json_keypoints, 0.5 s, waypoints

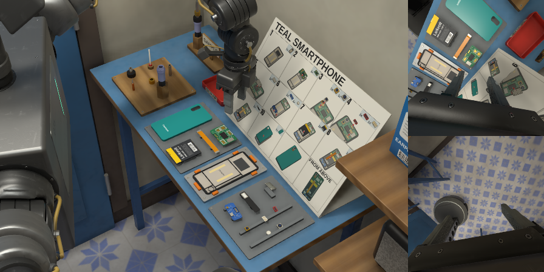R 372 -516 1058, 0 0 -100, 0 -100 0, 110. L 530 255 948, 0 1 -100, 70 71 0, 52. Base. Camera 260 -795 1939, 12 69 -72, 98 -19 -1
{"right": {"points": [372.3, -515.8, 1177.9, 372.3, -450.7, 1058.0, 372.3, -580.7, 1057.9]}, "left": {"points": [529.8, 254.2, 1068.2, 554.9, 280.6, 948.3, 504.5, 229.1, 948.1]}, "base": [0.0, 0.0, 0.000]}

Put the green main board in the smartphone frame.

{"right": {"points": [372.4, -515.6, 1177.9, 372.4, -450.6, 1057.9, 372.4, -580.6, 1057.9]}, "left": {"points": [500.7, 255.9, 963.6, 534.9, 269.9, 843.9, 468.0, 243.1, 843.4]}, "base": [-0.1, 0.0, 0.000]}
